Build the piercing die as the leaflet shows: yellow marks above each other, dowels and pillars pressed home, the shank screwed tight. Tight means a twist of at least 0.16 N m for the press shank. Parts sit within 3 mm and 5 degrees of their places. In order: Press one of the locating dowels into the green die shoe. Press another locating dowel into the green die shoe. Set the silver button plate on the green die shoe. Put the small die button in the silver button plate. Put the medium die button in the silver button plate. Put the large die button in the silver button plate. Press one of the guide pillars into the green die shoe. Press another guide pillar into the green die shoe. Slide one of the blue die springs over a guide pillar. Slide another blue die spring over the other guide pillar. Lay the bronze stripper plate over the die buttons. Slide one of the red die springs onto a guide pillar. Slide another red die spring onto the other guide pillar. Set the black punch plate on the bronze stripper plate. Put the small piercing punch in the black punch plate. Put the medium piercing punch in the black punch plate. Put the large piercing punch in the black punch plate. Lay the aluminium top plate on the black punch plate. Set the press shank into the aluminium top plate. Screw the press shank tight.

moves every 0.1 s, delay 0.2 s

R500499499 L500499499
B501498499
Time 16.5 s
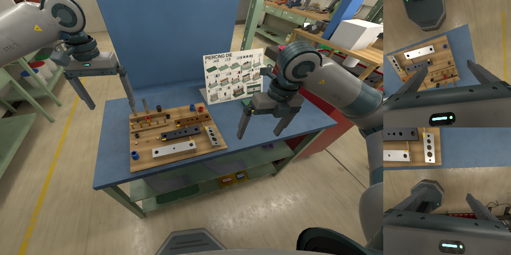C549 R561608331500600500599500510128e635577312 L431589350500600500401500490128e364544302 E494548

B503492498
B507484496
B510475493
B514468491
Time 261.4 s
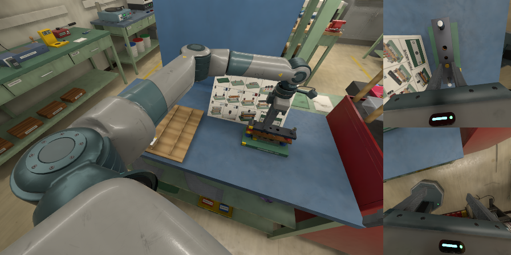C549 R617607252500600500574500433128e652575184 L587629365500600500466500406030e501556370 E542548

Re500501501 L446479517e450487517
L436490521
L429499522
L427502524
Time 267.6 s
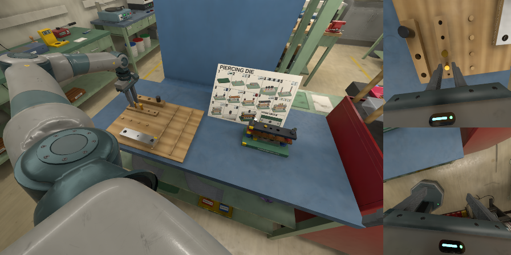C549 R617607252500600500574500433128e653575184 L415648424500600500466500406017e383556348 E542548

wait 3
L499492499
L500484499
L501470498
L505459497
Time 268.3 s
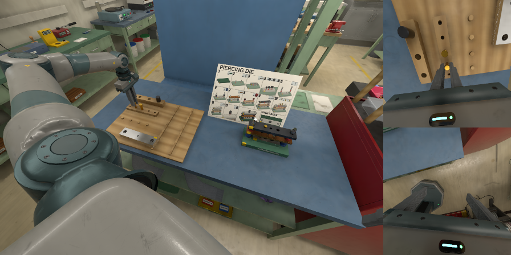C549 R617607252500600500574500433128e653575184 L414647424500600500465500406016e383556348 E542548

L514454494
L525456490
L540462485
L553470481
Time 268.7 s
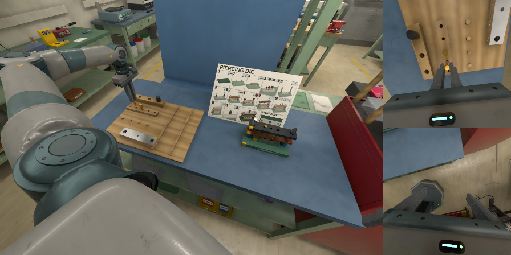C549 R617607252500600500574500433128e653575184 L417636424500600500465500406016e382555346 E542548

L563477478
L569482476
L571486474
L572488473
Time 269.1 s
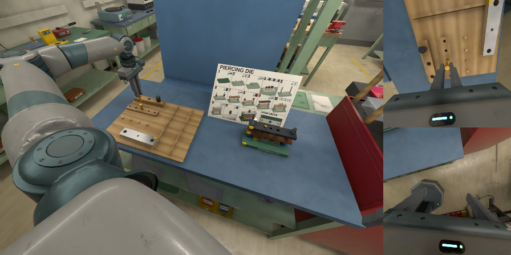C549 R617607252500600500574500433128e653575184 L432627418500600500465500406016e384555349 E542548

L573490473
L573490474
L573490473e534502528
L573489474e538501528
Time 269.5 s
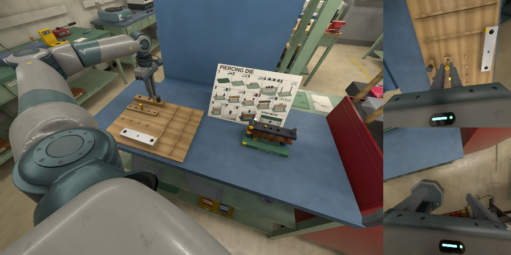C549 R617607252500600500574500433128e652575184 L454623411500600500465500406016e391556355 E542548

L573489473e542499529
L572489474
L573489473
L573489474
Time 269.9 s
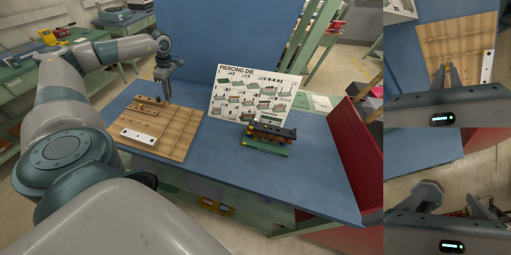C549 R617607252500600500574500433128e652575184 L477621403500600500465500406016e403556364 E542548

L573490473
L573490474
L573489474
L572489474
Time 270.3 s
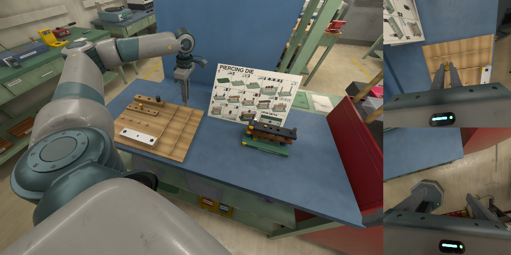C549 R617607252500600500574500433128e652575184 L499618395500600500465500406016e420557372 E542548

L572489473e568496517
L572490473
L573490473
L573490474
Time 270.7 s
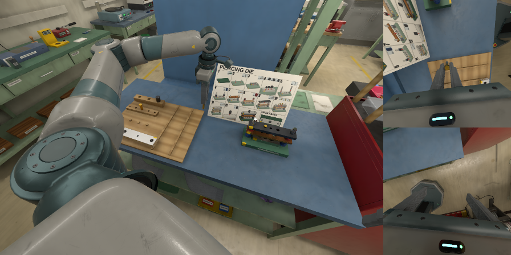C549 R617607252500600500574500433128e652575184 L522615387500600500465499406016e440556378 E542548

L573489474
L572490474
L572490474
L572490474
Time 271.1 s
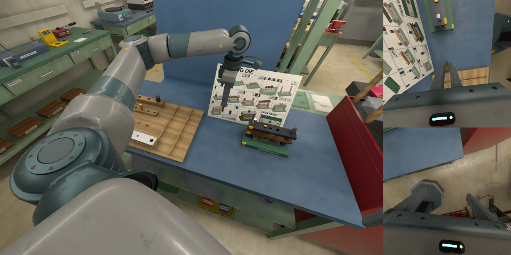C549 R617607252500600500574500433128e652575184 L544612379499600499465499406016e462555379 E542548

L572490474
L572491474
L569495475
L565500477
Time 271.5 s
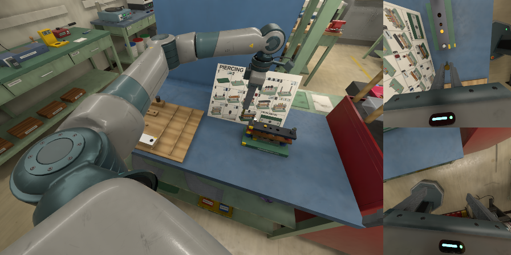C549 R617607252500600500574500433128e652575184 L566609372499600499465499406016e485553376 E542548

L556508480
L546516483
L534524488
L523529492
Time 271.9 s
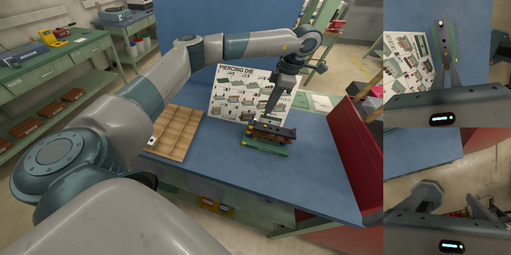C549 R617607252500600500574500433128e651575184 L586610365499600499465499406016e503553369 E542548

L512527495
L505521497
L501513499
hold
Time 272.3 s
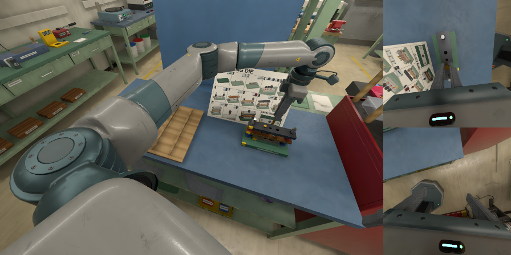C549 R617607252500600500574500433128e651575184 L594618362500600500465500406016e509558366 E542548

hold
hold
hold
hold
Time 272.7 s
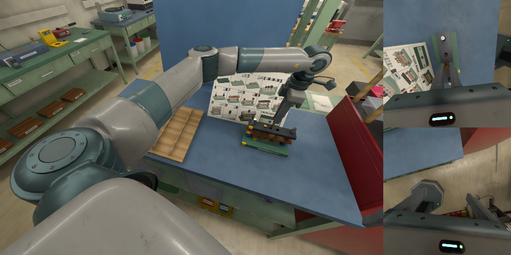C549 R617607252500600500574500433128e652575184 L594621362500600500465500406016e509559366 E542548

hold
L497499500
hold
hold
L497499500
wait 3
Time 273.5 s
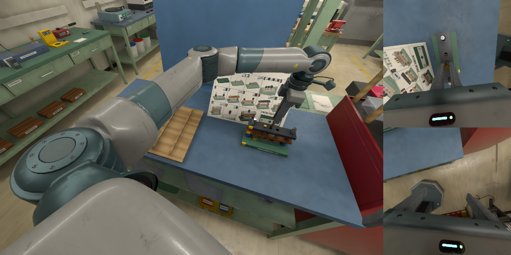C549 R617607252500600500574500433128e652575184 L594621362500600500465500406016e509559367 E542548

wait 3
L499502500
L499506501
L499508501
L498509500
L498506500
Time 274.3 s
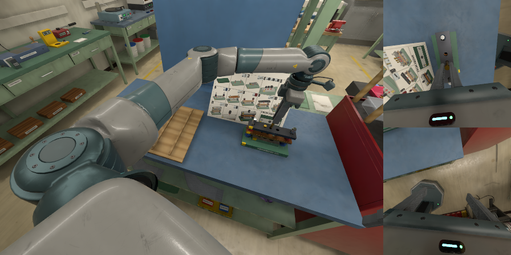C549 R617607252500600500574500433128e652575184 L594622362500600500465500406016e509560367 E542548

hold
hold
hold
L498504500
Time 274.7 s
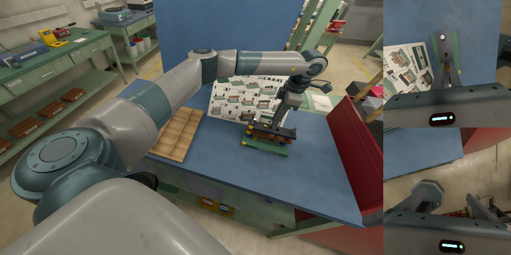C549 R617607252500600500574500433128e652575184 L594624362500600500465500406016e508560367 E542548

L498510500
L498519500
L499524500
L499523500
L498518500
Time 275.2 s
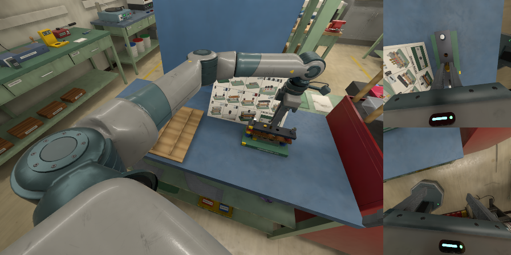C549 R617607252500600500574500433128e652575184 L594628362500600500465500406016e508563366 E542548

L498510500
hold
hold
hold
